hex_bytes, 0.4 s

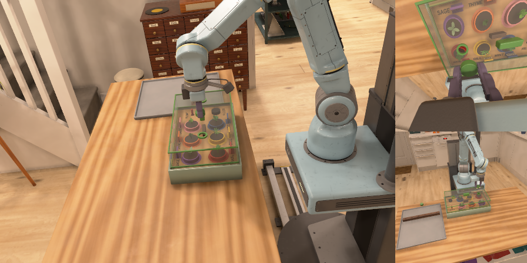R -55 547 881, 0 100 1, -2 -1 100, 28. Base. Camera 760, -6 57 82, 99 11 0

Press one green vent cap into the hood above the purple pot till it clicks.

803793A0D8087ED814C10800800800
